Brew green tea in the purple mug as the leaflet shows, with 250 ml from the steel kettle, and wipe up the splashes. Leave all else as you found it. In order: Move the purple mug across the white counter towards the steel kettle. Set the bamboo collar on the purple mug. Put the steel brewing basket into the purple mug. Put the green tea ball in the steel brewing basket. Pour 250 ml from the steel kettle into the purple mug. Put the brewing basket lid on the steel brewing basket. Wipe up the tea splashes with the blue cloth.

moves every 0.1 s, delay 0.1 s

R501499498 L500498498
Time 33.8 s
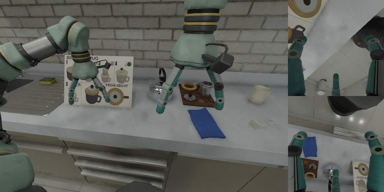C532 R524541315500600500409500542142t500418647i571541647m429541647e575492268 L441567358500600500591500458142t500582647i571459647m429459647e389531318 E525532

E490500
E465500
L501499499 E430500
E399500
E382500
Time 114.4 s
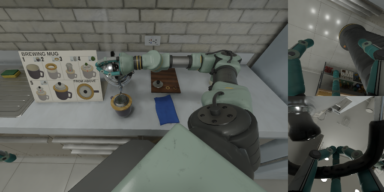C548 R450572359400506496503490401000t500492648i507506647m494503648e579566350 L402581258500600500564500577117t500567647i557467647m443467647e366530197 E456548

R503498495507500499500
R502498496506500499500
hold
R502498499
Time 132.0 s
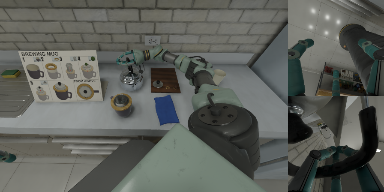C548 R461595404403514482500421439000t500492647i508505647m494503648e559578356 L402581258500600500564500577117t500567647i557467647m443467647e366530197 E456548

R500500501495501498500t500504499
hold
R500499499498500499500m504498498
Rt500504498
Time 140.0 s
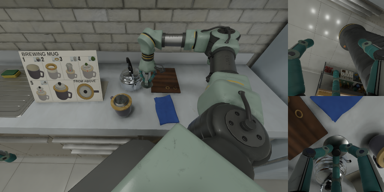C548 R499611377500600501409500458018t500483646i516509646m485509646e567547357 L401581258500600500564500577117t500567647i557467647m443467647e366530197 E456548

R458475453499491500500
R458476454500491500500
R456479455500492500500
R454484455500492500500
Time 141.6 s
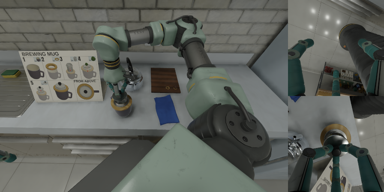C548 R468601347500600500420500441018t500483646i516509646m485509646e536541363 L402581258500600500564500577117t500567647i557467647m443467647e367530197 E456548

hold
hold
hold
R501509499e497502500
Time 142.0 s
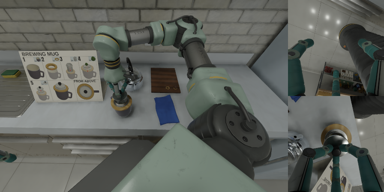C548 R468601348500600500420500441018t500483646i516509646m485509646e537541363 L402581258500600500564500577117t500567647i557467647m443467647e366530197 E456548

R501519499
R502522498
R501517499
R501509499
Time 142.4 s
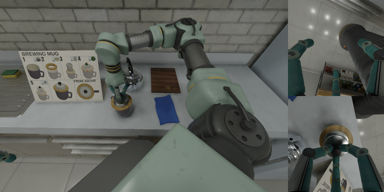C548 R468607348500600500420500441018t500483646i516509646m485509646e537543363 L402581258500600500564500577117t500567647i557467647m443467647e367530197 E456548

hold
hold
hold
hold
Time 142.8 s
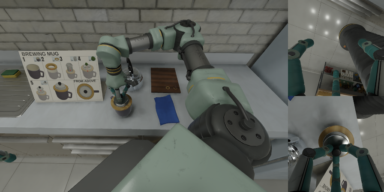C548 R468608348500600500420500441018t500483646i516509646m485509646e537544363 L402581258500600500564500577117t500567647i557467647m443467647e367530197 E456548

Rt500505498i493496497m507495497
Rt500502499i498499499m502498499
Rt500499500i501500500m499500500
Rt500498500i502501500m498501500
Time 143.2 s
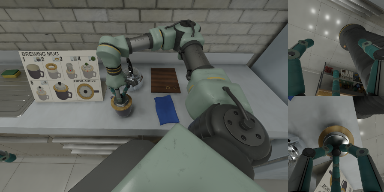C548 R468608348500600500420500441021t500482646i516509646m484509647e537544363 L402581258500600500564500577117t500567647i557467647m443467647e367530197 E456548

Rt500497500i503502500m497502500
Rt500497500i503502500m497502500
Rt500497500i502501500
Rt500497500i501501500
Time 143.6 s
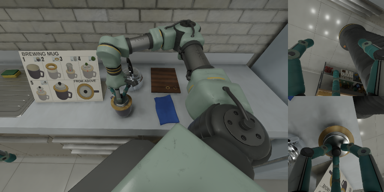C548 R468608348500600500420500441028t500479646i519511646m481511647e537544363 L402581258500600500564500577117t500567647i557467647m443467647e367530197 E456548

hold
hold
R501498499m499500500
R501497499
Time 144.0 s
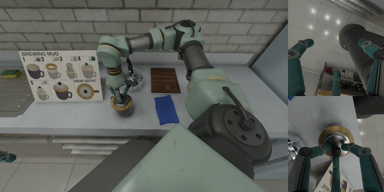C548 R468608348500600500420500441030t500477646i520511646m480511647e537544363 L402581258500600500564500577117t500567647i557467647m443467647e367530197 E456548

R502494499
R507485500
R514477500m501500500
R529480502t500504499i496498499m505497498
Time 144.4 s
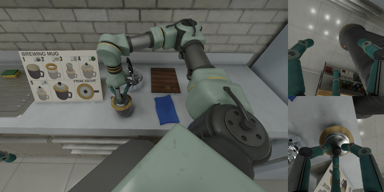C548 R469606348500600500420500441030t500477646i520511646m480511647e537543363 L402581258500600500564500577117t500567647i557467647m443467647e367530197 E456548

R542491503t500502500i499499500m502499500
R554504505t500503499i497498499m504498499
R560511505t500500501i500500501m500500501
R562516505t500502499i497498499m503498499
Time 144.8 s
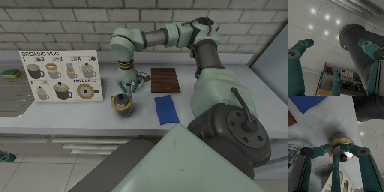C548 R483603349500600500420500441024t500480646i517510646m483510646e550542362 L402581258500600500564500577117t500567647i557467647m443467647e367530197 E456548

R562518504t500501501i500500501m500500501
R561521504t500503499i497498499m504498499
R560522503t500501501i500500501m500501501
R560524502
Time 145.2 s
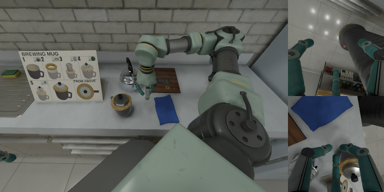C548 R503610351499600500420500441020t500482646i516509646m485508646e571547356 L401581258500600500564500577117t500567647i557467647m443467647e366530197 E456548

R559525502t500499500m499500500
R559525502t500501500i499500500
R556524501t500501500
R540517500
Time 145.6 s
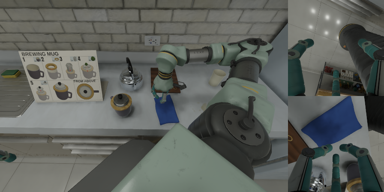C548 R525620352499600500420500441020t500482647i516509647m485509646e594553341 L401581258500600500564500577117t500567647i557467647m443467647e366530198 E456548

R521508499m500500501
hold
hold
hold
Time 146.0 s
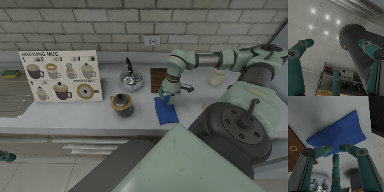C548 R530622352500600500420500441020t500482647i515509647m484509647e598554337 L401581258500600500564500577117t500567647i557467647m443467647e366530198 E456548

hold
hold
hold
R501498498
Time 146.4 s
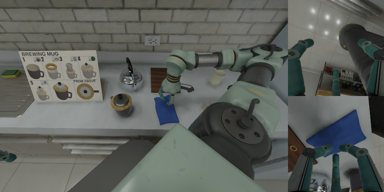C548 R530622352500600500420500441020t500482647i515509647m484509647e599554337 L401581258500600500564500577117t500567647i557467647m443467647e366530198 E456548

hold
hold
hold
R500513500
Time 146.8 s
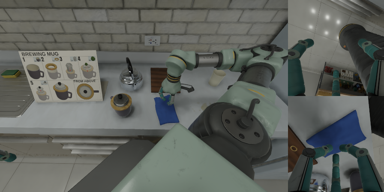C548 R530622352500600500420500441020t500482647i515509647m484509647e599554337 L401581258500600500564500577117t500567647i557467647m443467647e366530198 E456548

R499527501
R499536502
R499535502
R500530501500500500500
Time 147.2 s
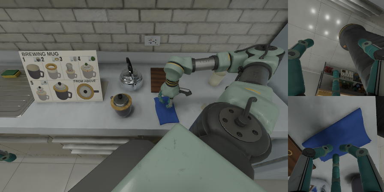C548 R530632353500600500420500441019t500482647i515509646m484509647e597555339 L401581258500600500564500577117t500567647i557467647m443467647e366530198 E456548

R500525499
R500515499
R500507498
hold
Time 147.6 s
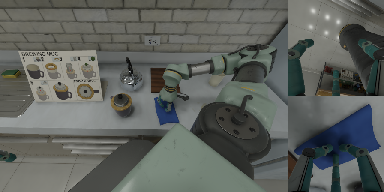C548 R530639353500600500420500441019t500482647i515509646m484509647e595555340 L401581258500600500564500577117t500567647i557467647m443467647e366530198 E456548

hold
hold
R500499499
R500501499
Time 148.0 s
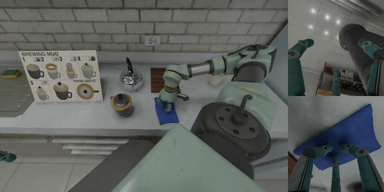C548 R530639353500600500420500441019t500482647i515509646m484509647e595555340 L401581258500600500564500577117t500567647i557467647m443467647e366530198 E456548

R500502499
R500503499
R511504501m500501500
R530503504t500499500
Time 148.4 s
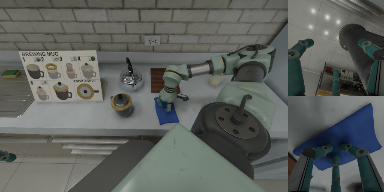C548 R530640354500600500420500440018t500483646i515509646m485508646e595556341 L401581258500600500564500577117t500567647i557467647m443467647e366530198 E456548

R550503507m499501500
R561502509i502500501
R565502510
R565502510t500497501m498500501
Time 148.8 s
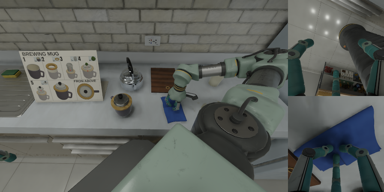C548 R545640356500600500420500441018t500483646i514509646m485509646e603555332 L401581258500600500564500577117t500567647i557467647m443467647e366530198 E456548

R564503511i503499501
R564503511
R565503511t500497502m498500501
R565503510i503500502
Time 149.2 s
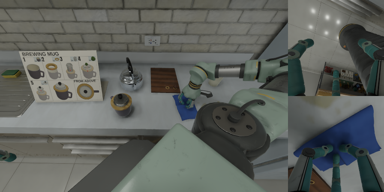C548 R565640360499600500420500440018t500483646i514509646m485509646e612552319 L401581258500600500564500577117t500567647i557467647m443467647e366530198 E456548

R566503510m497499501
R565503511t500496502i504500502
R566503511
R565503511
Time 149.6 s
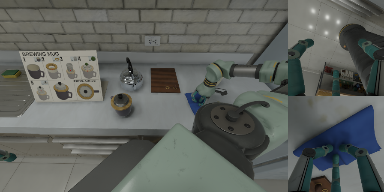C548 R585640364499600500420500441019t500483646i515509646m484508646e617549311 L401581258500600500564500577117t500567647i557467647m443467647e366530198 E456548

R565503510
R565503511i504501501m499501501
R565503510t500496502
R565503510
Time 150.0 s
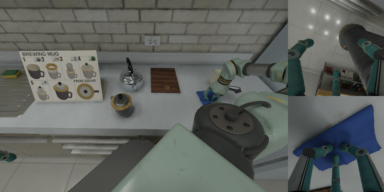C548 R609640368499600500420499441020t500483647i516509646m484509646e618547307 L401581258500600500564500577117t500567647i557467647m443467647e366530198 E456548

R555503503m499500501
R538503490t500495501
R511503481m500500501
R483503479
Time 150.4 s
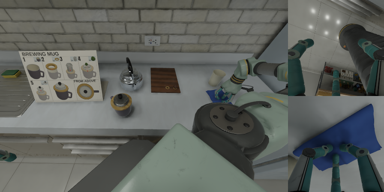C548 R622640367500600500420500441020t500481647i516509646m484508646e619547305 L401581258500600500564500577117t500567647i557467647m443467647e366530198 E456548

R460503482i503501502
R447503485m498503502
R442503487t500500501
R442503487i501503502
